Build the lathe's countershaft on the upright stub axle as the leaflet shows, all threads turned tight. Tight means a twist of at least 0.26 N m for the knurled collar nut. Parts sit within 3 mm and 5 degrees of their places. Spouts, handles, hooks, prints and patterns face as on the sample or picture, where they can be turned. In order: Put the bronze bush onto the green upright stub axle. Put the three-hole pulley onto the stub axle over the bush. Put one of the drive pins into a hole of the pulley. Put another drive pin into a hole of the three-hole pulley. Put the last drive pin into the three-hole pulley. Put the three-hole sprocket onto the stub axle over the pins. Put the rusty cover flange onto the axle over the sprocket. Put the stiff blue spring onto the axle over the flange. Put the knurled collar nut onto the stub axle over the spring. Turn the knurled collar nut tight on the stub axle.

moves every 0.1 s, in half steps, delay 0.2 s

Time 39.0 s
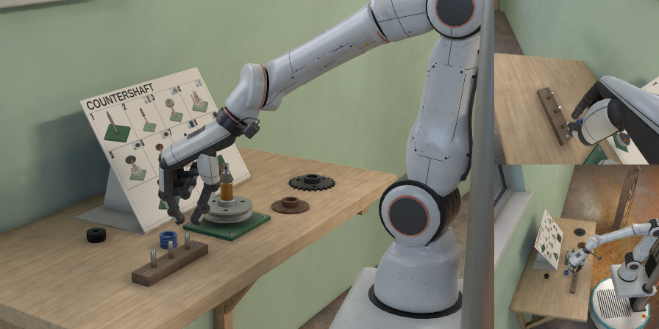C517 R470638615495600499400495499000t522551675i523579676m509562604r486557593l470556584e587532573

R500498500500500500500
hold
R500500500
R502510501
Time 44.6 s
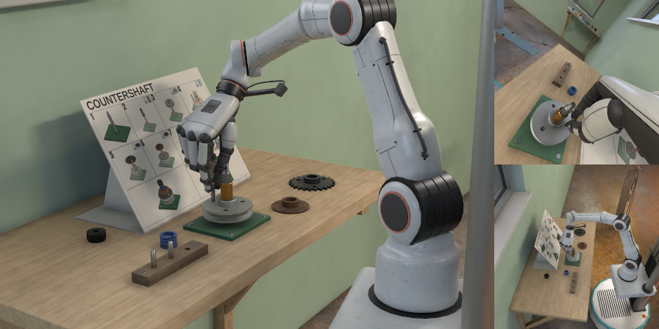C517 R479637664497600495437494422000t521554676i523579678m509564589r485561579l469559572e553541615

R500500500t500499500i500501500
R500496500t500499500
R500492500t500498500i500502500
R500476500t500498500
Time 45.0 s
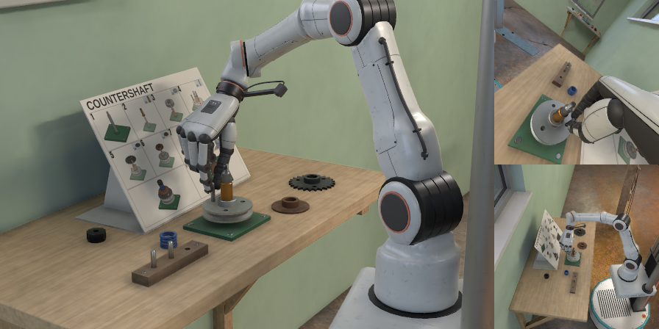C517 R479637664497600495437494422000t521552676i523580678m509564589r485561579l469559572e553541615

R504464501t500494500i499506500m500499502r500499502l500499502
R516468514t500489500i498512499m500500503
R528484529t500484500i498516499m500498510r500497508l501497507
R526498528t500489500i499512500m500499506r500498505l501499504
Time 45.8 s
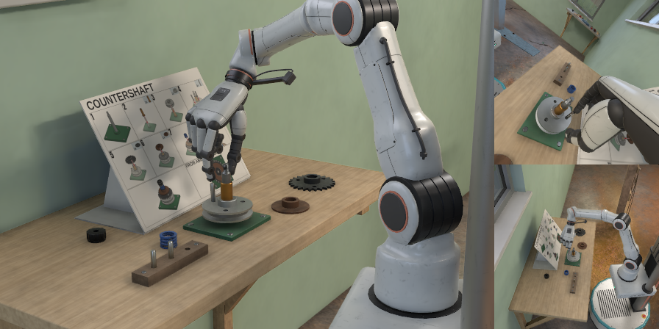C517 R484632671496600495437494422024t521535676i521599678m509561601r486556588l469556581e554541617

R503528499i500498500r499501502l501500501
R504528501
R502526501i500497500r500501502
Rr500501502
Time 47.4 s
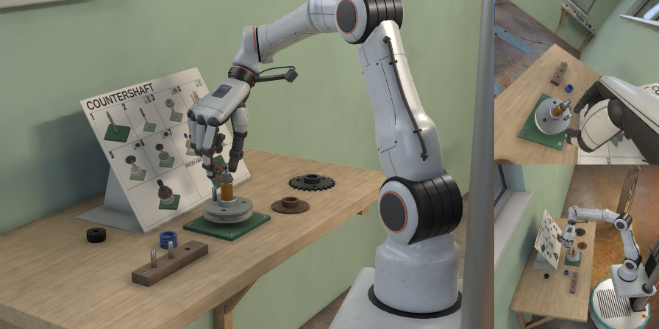C517 R484627670496600496430494429025t521534676i522600679m509562605r486557594l470556584e556540615

R503460410500534500500
R499494396500534500500t500504500i499495500
R496516392499534502500t501510500i500490500
R487526393499534502500t500511500i500489500
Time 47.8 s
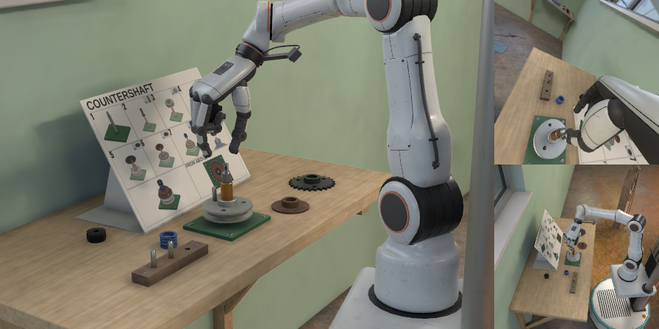C517 R485615654496600497414495449025t521534676i522599678m509562606r486557594l470556584e566533595

R477528398499534502500t500502500i500499500
R464528400499534502500t500503499i500495499m499500499r500500499l500500499
R453528405499534502500t500499500i500498500m499500500r500501500l500500501
R447526415501532503500t500502501i500496501l500500501
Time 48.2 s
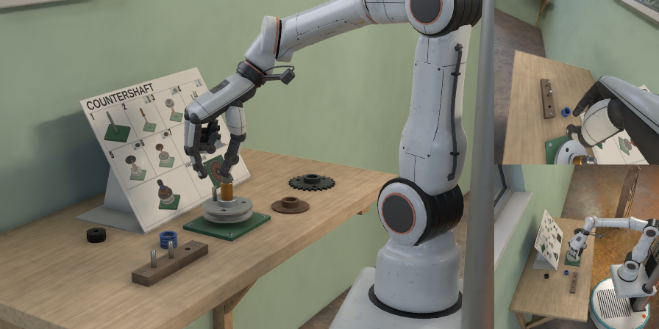C517 R481620631496600498404496474012t521543676i522590678m509562606r486557594l470556584e580531575

R446528425501530504500t500502501r500500501
R447530434499528504500t500504500i500498500
R453538441499526504500
R460544452501524504500
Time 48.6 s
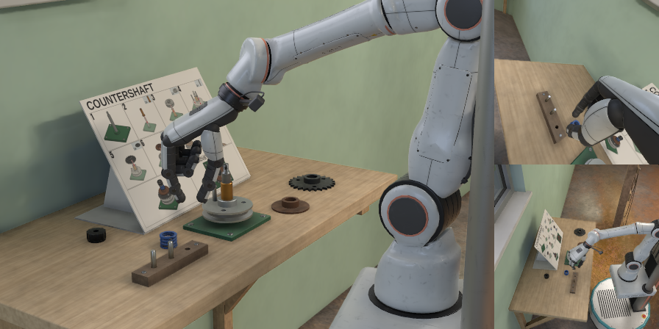C517 R469628612497600499400497500006t522546677i522586679m508562605r486557594l470556585e591533572

R474542467501518504500
R485534482499512502500
R494522494499506502500
hold
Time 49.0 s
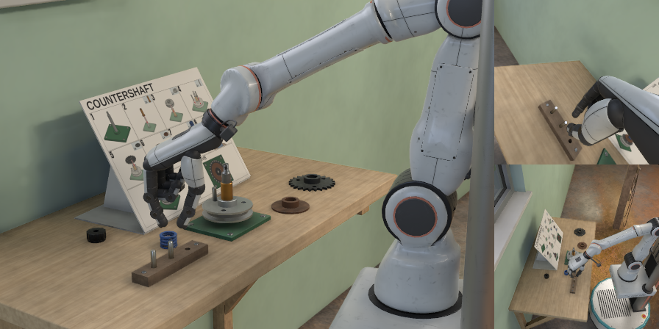C517 R463637604496600500401496515005t522547676i522585678m508562605r486557594l470556585e589532576

hold
hold
hold
hold
hold
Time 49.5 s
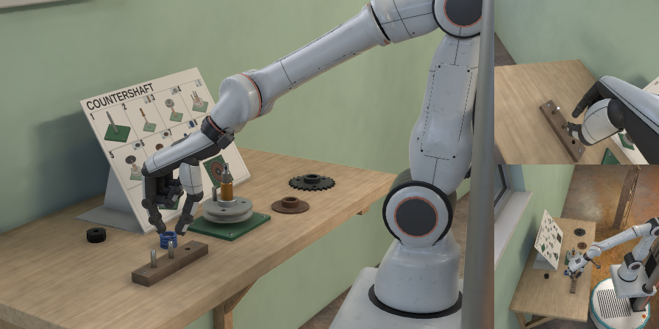C517 R463638604495600500401495516005t522547676i522585678m508562605r486557594l470556585e589532576

R501500503
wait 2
R500510500
R500522500
R501532498
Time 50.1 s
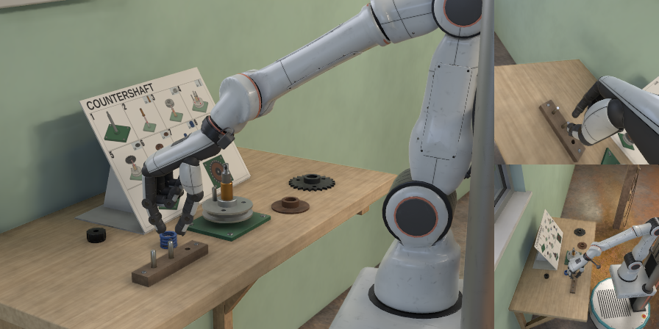C517 R463638604495600500401495516005t521547676i522585678m508562605r486557594l470556585e589532576

R501532498
R502524501
R502514501t500502500i500497500
R500506500t500504500i501494500
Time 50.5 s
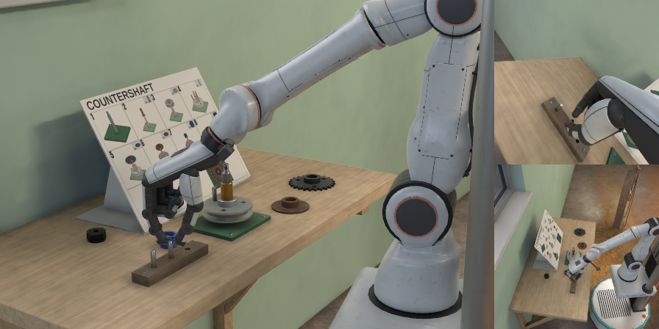C517 R463645604495600500401495516005t521547676i522585678m508562605r486557594l470556585e585531577

hold
R502500501t500504500i501494500
R502500501t500504500i500496500
Rt500505499i501494498m500500499r500500499l500500499
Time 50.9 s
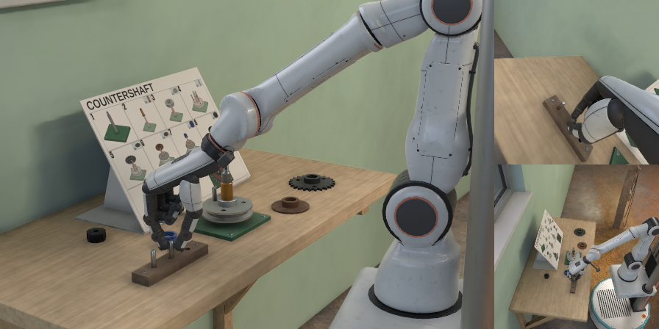C517 R463646604495600500401495516000t522550676i523580679m508562605r486557594l470556585e585531577

Rt501511496i502488495m501500496r500500496l501500496
Rt502516494i503483493m501500495r500500496
Rm500500495r500500496l501501496
Rt502517495i503483494m500500495r500500496l501501496
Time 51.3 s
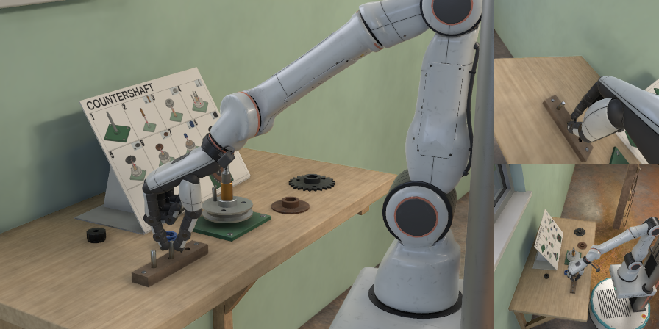C517 R463646604495600500401495516000t522552677i523578678m509562604r486557592l470556583e585531577

Rm500500496r500500496
R500496500m500500496r500501496l500501497
R500488500i502482493m500500496r500501496l500501497
R502476501500502500500m500500496r499501496l500501497
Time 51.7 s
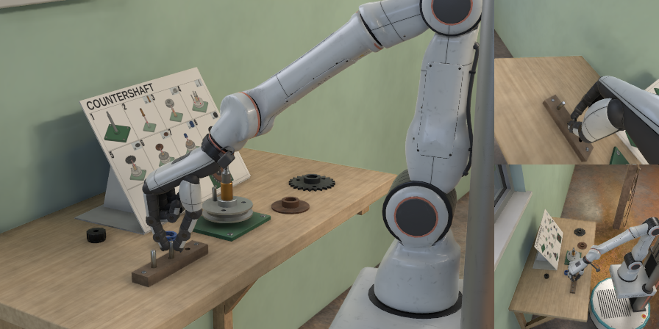C517 R463646604495600500401495516000t522553676i524578678m509562597r486557587l470557578e585531577

R501462503m500500496r499501496l500501497
R502448505500504500500
R503430516501510498500m500501497r500502498l500501498
R506416530501514498500
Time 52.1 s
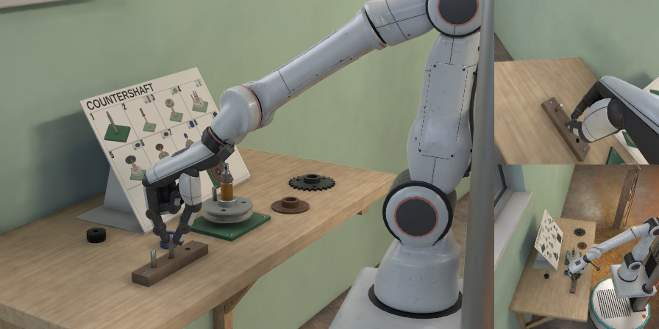C517 R463642604495600500402495517000t521553676i523578678m509562592r486558582l469558574e587532576

R510416550500518500500
R514422567500518500500m500501499r499502499
R516436580501518498500
R519446590501518498500
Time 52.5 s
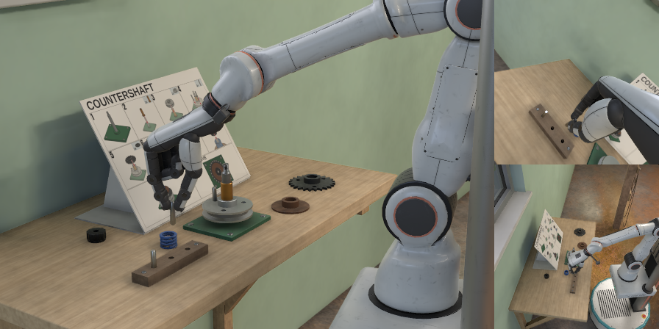C517 R464625610495600500404495526000t521553676i523578678m509563590r486560580l469559573e594533574

R524450594501518498500
R532450590503518499500
R542452585503518499500
R551452582503518499500
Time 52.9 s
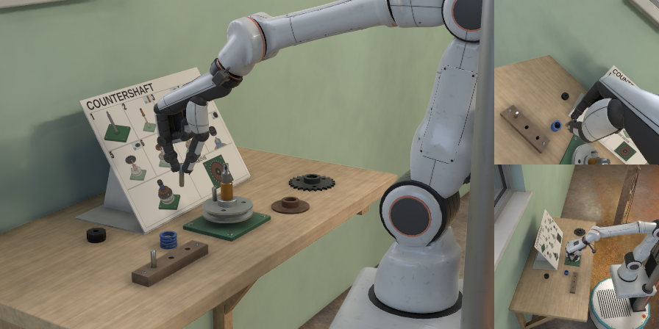C517 R468611630495600500409495540000t521553676i523578678m509564589r485561579l469559572e592533570

R558452574503518497500
R564456570503518497500
R572474566501518498500
R571500562501518498500
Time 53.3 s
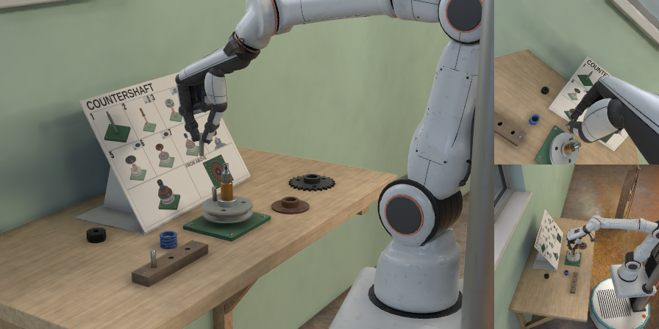C517 R477602645495600501414495551000t521553676i523578678m509564589r485561580l469559572e592533567

R562540552501518498500
R542574536503518499500
R528600523503518497500
R517604512501518496500
